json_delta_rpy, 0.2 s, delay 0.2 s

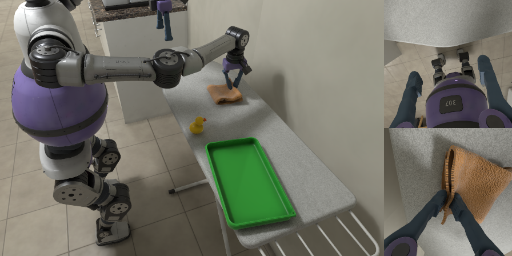R 681 -206 923, 3 0 -100, -99 14 -3, 6. L 441 -60 1132, 0 0 -100, 0 -100 0, 100. Camera 176 -1045 1563, 26 69 -68, 93 -36 0

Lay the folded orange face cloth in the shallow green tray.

{"right": {"position": {"x": 0.2, "y": 0.9, "z": -4.0}, "rotation": {"roll": 0.3, "pitch": -0.6, "yaw": 0.0}, "grip": 0.05}}
